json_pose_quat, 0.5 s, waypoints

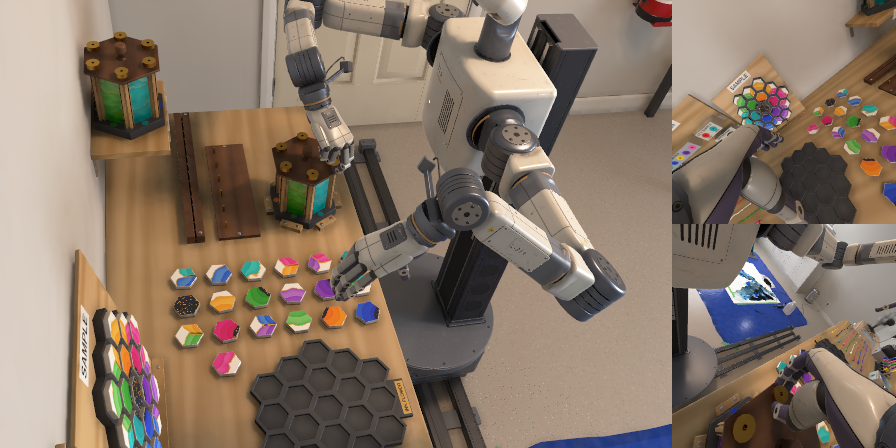R 387 68 164, 0 0 -100, -48 87 0, 18, tips 14 29 124, 24 62 125, 6 62 125, -10 43 56, -22 41 51. L 429 499 308, 0 0 -100, -100 0 0, 96, tips 15 12 123, 21 -106 124, 4 -106 125, -13 -107 122, -28 -104 102. Base. Camera 723 1140 1197, -22 -64 -74, -97 21 11
{"right": {"position": [0.387, 0.068, 0.164], "rotation": [0.001, -0.250, 0.968, -0.002], "gripper": 0.018, "thumb": [0.014, 0.029, 0.124], "index": [0.024, 0.062, 0.125], "middle": [0.006, 0.062, 0.125], "ring": [-0.010, 0.043, 0.056], "little": [-0.022, 0.041, 0.051]}, "left": {"position": [0.429, 0.499, 0.308], "rotation": [0.000, 0.707, -0.707, 0.000], "gripper": 0.096, "thumb": [0.015, 0.012, 0.123], "index": [0.021, -0.106, 0.124], "middle": [0.004, -0.106, 0.125], "ring": [-0.013, -0.107, 0.122], "little": [-0.028, -0.104, 0.102]}, "base": [0.000, 0.000, 0.000]}

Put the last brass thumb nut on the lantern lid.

{"right": {"position": [0.386, 0.068, 0.163], "rotation": [-0.002, 0.188, 0.982, -0.003], "gripper": 0.004, "thumb": [0.017, 0.039, 0.122], "index": [0.023, 0.059, 0.124], "middle": [0.006, 0.059, 0.124], "ring": [-0.011, 0.042, 0.056]}}
